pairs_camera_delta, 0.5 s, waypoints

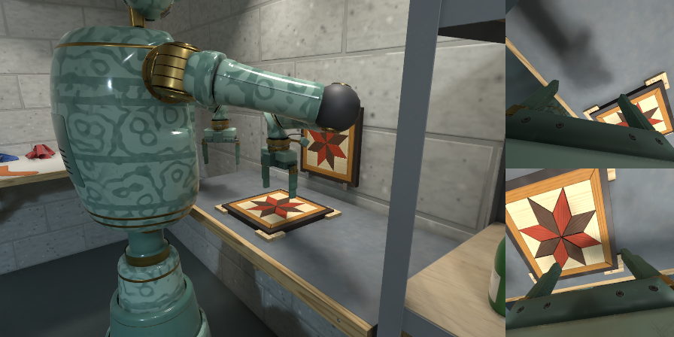R 77 60 939, 3 96 26, 57 20 -79, 110. L -115 -29 1184, 2 96 26, 99 2 -17, 110. Base. Camera 1275, -2 -96 -26

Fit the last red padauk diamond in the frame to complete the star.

R: position x=+62 y=-30 z=-87 rotation rx=-0.3 ry=+0.0 rz=+0.0 grip=+1 | L: position x=+0 y=+0 z=+0 rotation rx=+0.1 ry=+0.0 rz=+0.0 grip=+1 | base forward=+0 left=+0 turn_left=+0.0
